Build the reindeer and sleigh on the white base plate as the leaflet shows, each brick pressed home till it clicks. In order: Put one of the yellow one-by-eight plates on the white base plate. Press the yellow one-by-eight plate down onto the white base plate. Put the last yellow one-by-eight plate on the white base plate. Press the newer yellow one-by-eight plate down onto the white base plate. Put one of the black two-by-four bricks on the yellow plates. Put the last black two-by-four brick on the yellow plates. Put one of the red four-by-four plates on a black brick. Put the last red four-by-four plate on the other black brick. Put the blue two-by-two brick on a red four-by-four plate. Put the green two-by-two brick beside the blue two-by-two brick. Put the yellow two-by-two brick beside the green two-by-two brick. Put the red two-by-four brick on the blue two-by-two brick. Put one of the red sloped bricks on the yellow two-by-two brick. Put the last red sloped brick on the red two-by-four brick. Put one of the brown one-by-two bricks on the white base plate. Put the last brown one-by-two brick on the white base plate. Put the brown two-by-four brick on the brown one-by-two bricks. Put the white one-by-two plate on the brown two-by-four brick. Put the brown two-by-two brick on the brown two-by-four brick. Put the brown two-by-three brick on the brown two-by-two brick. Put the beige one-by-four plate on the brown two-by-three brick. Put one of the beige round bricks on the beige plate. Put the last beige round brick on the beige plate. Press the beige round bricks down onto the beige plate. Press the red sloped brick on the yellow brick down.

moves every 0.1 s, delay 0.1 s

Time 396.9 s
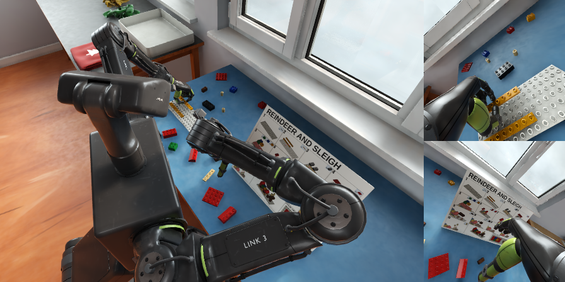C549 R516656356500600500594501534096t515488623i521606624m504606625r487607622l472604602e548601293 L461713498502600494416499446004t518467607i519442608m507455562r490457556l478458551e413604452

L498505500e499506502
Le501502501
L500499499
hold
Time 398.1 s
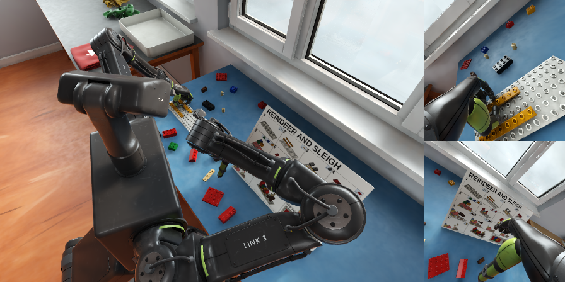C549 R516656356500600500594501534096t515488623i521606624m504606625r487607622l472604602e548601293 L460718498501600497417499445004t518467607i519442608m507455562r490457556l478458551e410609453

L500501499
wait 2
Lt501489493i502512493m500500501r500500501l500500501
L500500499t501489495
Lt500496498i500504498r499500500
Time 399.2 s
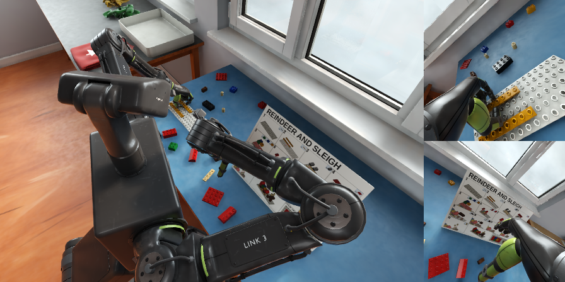C549 R516656356500600500594501534096t515488623i521606624m504606625r487607622l472604602e548601293 L460719498501600497417499445010t518471607i518438608m507455562r490457556l478458550e410610453

L500495499m500501506r500502506l501502505
L500492499i499499500m500500506r500501505l501502506
L500491499m500500506r500501503l501501503
L500492499t499495500i500505500m499500506r500501506l501501505
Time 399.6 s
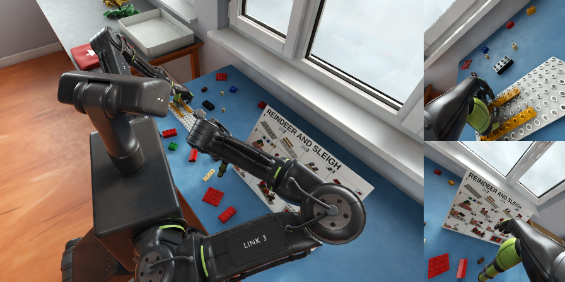C549 R516656356500600500594501534096t515488623i521606624m504606625r487607622l472604602e548601293 L460717498501600497417499445009t518470607i518436608m507456569r490459561l478460556e410608452

L497495496502500500500t500495498i501505498r500501504l501501503
L494497494503500501500t500496500i501504500r500500503l500501503
L496498495t501497498i501505498l500499500
L498499498t501492495i502510495m500500497r500499498l500500498
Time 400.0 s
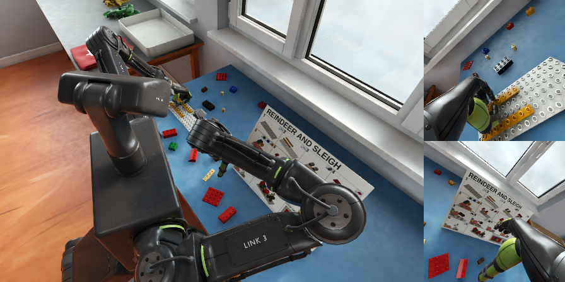C549 R516656356500600500594501534096t515488623i521606624m504606625r487607622l472604602e548601293 L458715497500600500417500445002t518465606i519441608m506456574r490460565l479461559e407607451

Lt500501499i500502499m500500501r500500501l501500500
Lt500498499i500504499m500500499r500500499l500500499
Lt499501503i499501503m500500502r500500502l500500501
Lt499499502l500500501
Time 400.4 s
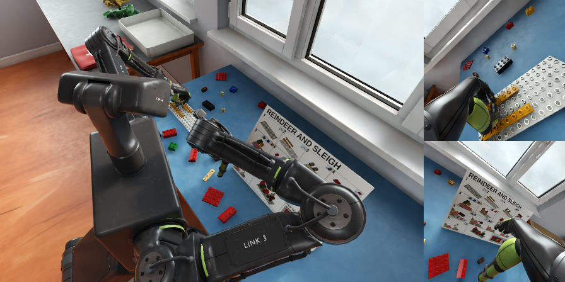C549 R516656356500600500594501534096t515488623i521606624m504606625r487607622l472604602e548601293 L458715497500600500417500445000t518462604i519447605m506457573r490460565l479461558e407607450

Lt499498502i500502502
L500499499t500496501
L500502499
L500505499t501497498i501504497r500500499
L500506499i501504497m500500497r500500497l500500498
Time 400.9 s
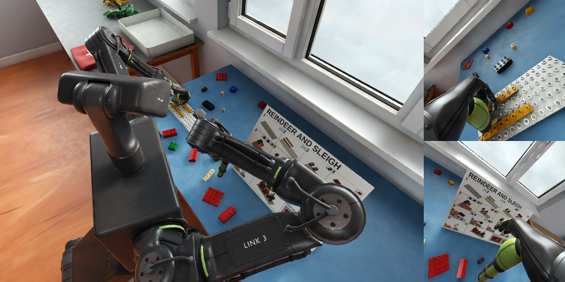C549 R516656356500600500594501534096t515488623i521606624m504606625r487607622l472604602e548601293 L458716496500600500417500445000t517460607i519448609m506457574r490460566l479461560e407608451

L500507499t500498498l500500497
L500508498t500498499i500503499m500500497r500500497
L500510498m500500497r500500497l500499498
L500513498t500498500i500502501l500499498
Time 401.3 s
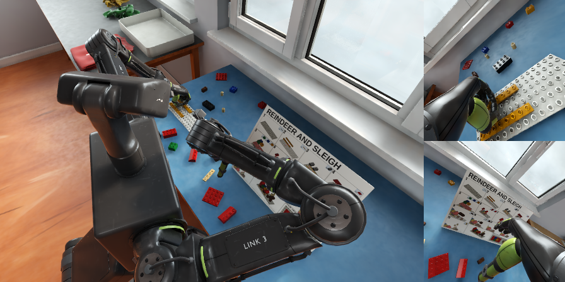C549 R516656355500600500594500534096t515488623i521606624m504606625r487607622l472604602e548601293 L458717497501600500417501445000t518460605i520449606m506457571r490460563l479461557e406610451

L499515498i500501501r499499498
L499516498t500498500
L499517498
L501500501500500500500
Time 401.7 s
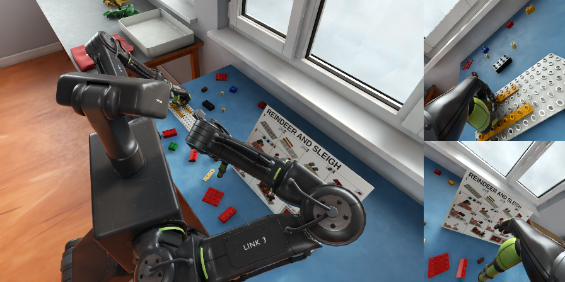C549 R516656355500600500594500534096t515488623i521606624m504606625r487607622l472604602e547601293 L459718497502600501417502445000t518461605i520450605m506457569r490459561l478460555e405612451

Lt500499501i500499503r500500501
Lt500500501i500497502m500500502r500500502l500500502
Lt500502501i499494502m500501504r501502503
Li499493502r500502503
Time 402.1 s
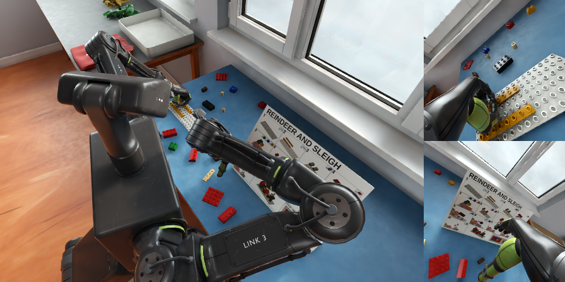C549 R516656356500600500594500534096t515488623i521606624m504606625r487607622l472604602e548601293 L459718498502600501417502445000t518461606i520450606m506457569r490459561l478460556e405611451

Lt500503500i499492502m500500502r500501503l500500502
L499500498499500501500t500506500i498488503m500499502
L498499496499500502500t500505500i497488503r500499501
L499495496499500502500i497490502r500499501
